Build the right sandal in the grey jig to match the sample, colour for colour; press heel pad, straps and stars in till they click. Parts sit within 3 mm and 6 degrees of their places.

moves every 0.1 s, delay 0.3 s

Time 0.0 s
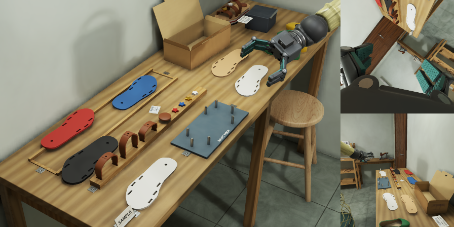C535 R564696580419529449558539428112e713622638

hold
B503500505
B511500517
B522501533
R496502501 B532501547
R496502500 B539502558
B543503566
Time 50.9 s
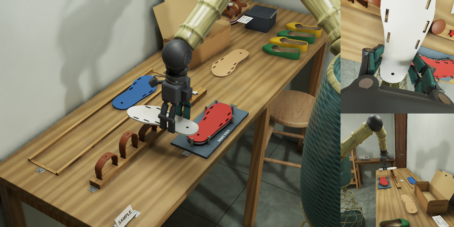C535 R507739575499600500565501576073e583620648

R518500514500530500500e518485498
R519499513500531500500e518484497
R520499511500530499500e517484495
R520500510500530499500e516483493
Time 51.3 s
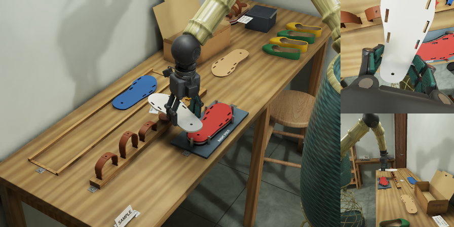C535 R514739582499600500592501539073e591614648

R518504510501530500500e513485492
R516509511501530500500e509486491
R514514512500530500500e504488489
R512517513500530500500
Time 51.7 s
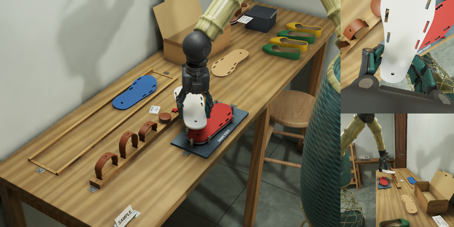C535 R523739587500600500600500494073e598607646

R512520514500525500500e493483475
R512522514500519500500e488480467
R509520509501511500500e485486470
R503515504e485494478
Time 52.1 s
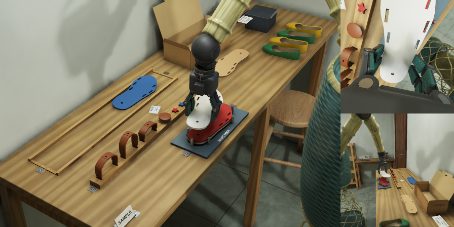C535 R529746592499600500587500452073e597601639

R500510501e488496483
R500506500e491496487
Re495497492
hold
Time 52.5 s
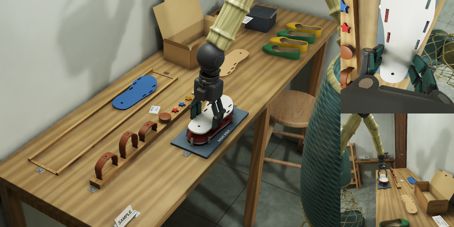C535 R532754596500600500580501440073e591597629

hold
hold
hold
hold
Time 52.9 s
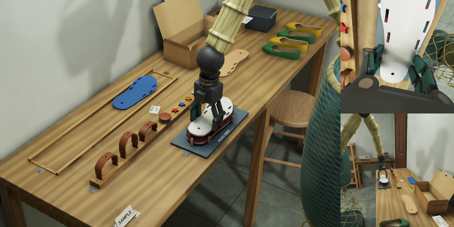C535 R532755596500600501580501440073e590596627

hold
R499504499499500499500e495502498
R499508498e491503495
R500510499499500499500e488502491
R501509500e488500488
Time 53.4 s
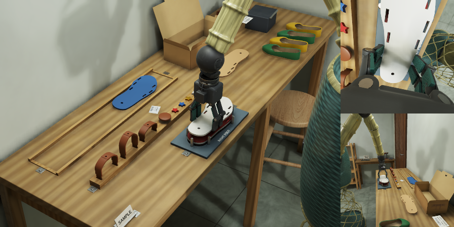C535 R532755596500600500580500440073e589597626

R500507500e490499488
R500505499e492499488
hold
hold
